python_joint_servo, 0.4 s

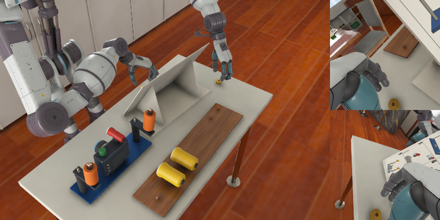R joints 50 19 -95 123 11 -74 50, 283 211 65, 0 -1 -100, 57 82 0, 56, tips 22 20 153, 33 96 154, 9 96 154. L joints 78 79 -107 100 77 -17 1, 559 483 65, 0 0 -100, -91 43 0, 56, tips 22 -20 153, 34 -96 155, 9 -97 154. Torso joints 557. Base. Camera 1124 -718 1080, -43 57 -70, 80 60 0
right.servo_j([0.866, 0.323, -1.663, 2.148, 0.191, -1.286, 0.868])
right.gripper.move(0.056)
right.move_thumb(0.022, 0.020, 0.153)
right.move_index(0.033, 0.096, 0.154)
right.move_middle(0.009, 0.096, 0.154)
left.servo_j([1.366, 1.371, -1.863, 1.737, 1.350, -0.295, 0.015])
left.gripper.move(0.056)
left.move_thumb(0.022, -0.020, 0.153)
left.move_index(0.034, -0.096, 0.155)
left.move_middle(0.009, -0.097, 0.154)
torso.move(0.557)
base.move(0.000, 0.000, 0.000)

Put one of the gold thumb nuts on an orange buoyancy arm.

right.servo_j([0.859, 0.325, -1.666, 2.136, 0.183, -1.273, 0.867])
right.gripper.move(0.047)
right.move_thumb(0.022, 0.025, 0.153)
right.move_index(0.034, 0.091, 0.154)
right.move_middle(0.009, 0.091, 0.154)
left.servo_j([1.358, 1.364, -1.863, 1.729, 1.341, -0.286, 0.023])
left.gripper.move(0.047)
left.move_thumb(0.022, -0.025, 0.153)
left.move_index(0.034, -0.092, 0.155)
left.move_middle(0.009, -0.092, 0.154)
